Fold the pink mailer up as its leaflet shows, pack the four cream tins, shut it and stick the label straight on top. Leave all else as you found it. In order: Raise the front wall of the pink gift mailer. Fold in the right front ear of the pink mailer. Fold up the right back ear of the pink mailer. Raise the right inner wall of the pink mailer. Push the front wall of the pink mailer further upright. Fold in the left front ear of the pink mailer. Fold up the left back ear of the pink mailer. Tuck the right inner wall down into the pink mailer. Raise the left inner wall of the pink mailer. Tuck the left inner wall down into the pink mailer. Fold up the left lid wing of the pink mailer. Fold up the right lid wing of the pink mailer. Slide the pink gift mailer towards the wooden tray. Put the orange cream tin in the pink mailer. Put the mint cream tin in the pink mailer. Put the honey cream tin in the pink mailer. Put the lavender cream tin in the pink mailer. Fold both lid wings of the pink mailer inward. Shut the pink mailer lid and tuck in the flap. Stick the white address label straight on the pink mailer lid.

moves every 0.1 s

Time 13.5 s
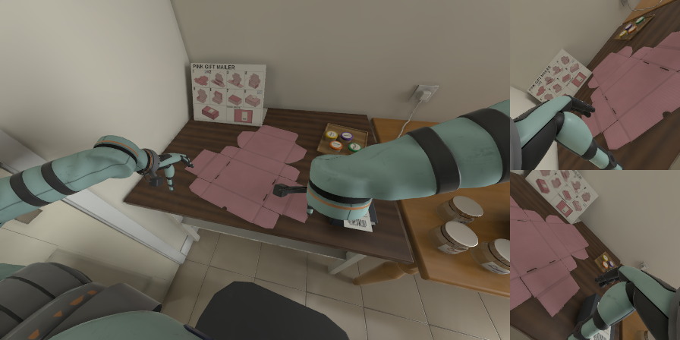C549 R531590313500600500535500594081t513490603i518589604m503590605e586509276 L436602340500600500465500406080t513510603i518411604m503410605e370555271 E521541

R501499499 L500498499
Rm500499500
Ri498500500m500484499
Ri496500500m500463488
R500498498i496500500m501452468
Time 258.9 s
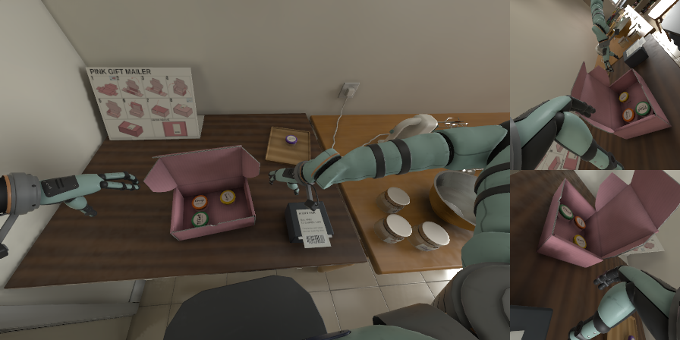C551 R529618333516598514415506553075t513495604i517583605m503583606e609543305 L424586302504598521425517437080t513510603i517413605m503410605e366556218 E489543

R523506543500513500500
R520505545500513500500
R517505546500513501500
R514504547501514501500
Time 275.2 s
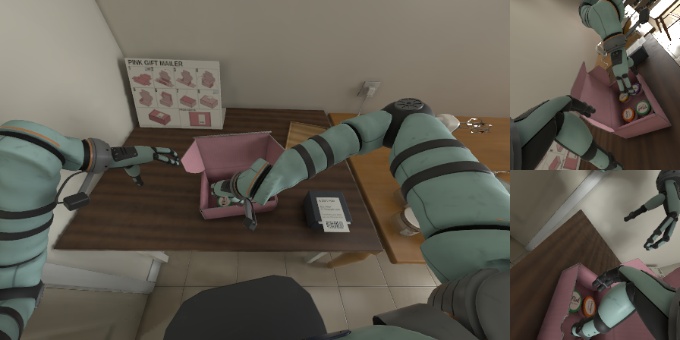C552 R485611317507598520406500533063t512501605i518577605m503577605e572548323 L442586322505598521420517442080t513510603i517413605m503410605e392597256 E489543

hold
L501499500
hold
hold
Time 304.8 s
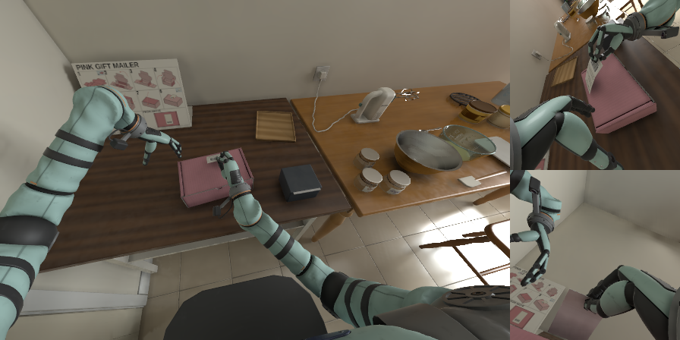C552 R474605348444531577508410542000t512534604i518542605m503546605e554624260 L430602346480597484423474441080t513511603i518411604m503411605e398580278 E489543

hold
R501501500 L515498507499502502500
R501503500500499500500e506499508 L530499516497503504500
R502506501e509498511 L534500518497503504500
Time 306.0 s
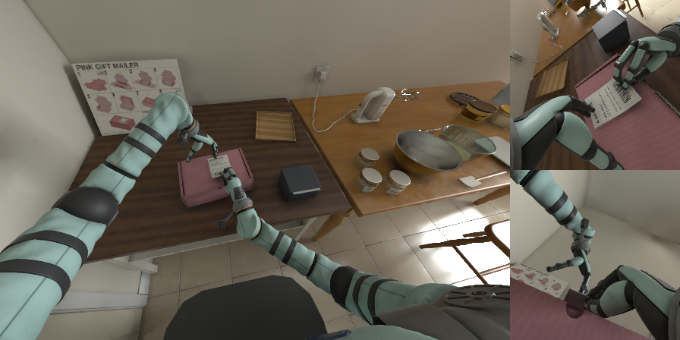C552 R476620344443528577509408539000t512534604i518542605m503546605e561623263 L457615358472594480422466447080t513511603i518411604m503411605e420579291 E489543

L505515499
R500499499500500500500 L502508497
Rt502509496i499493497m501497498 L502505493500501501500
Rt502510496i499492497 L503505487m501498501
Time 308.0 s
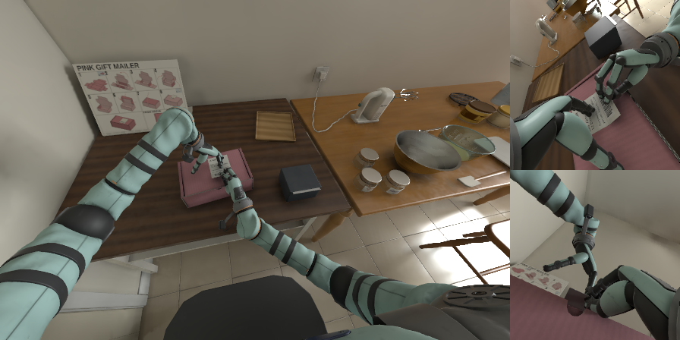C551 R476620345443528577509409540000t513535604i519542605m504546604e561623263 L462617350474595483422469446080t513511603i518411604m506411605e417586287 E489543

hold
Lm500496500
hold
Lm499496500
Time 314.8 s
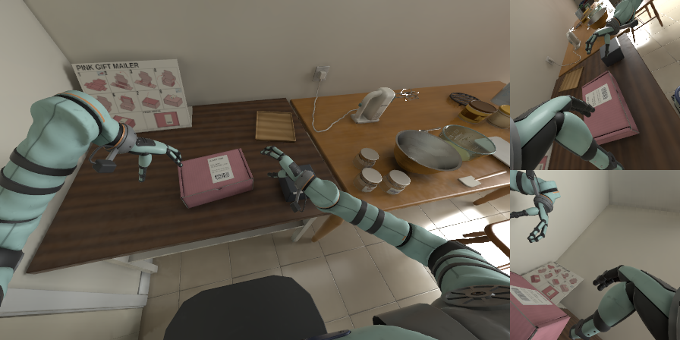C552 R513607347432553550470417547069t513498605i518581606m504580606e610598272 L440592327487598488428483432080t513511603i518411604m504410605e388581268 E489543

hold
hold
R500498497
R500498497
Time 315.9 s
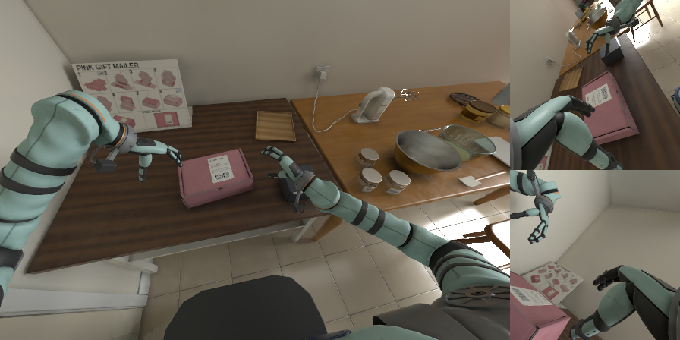C552 R514607346432553550470417547069t513498605i518581606m504580606e611598272 L440592327487598488428482432080t513511603i518411604m504410605e388581268 E489543

done
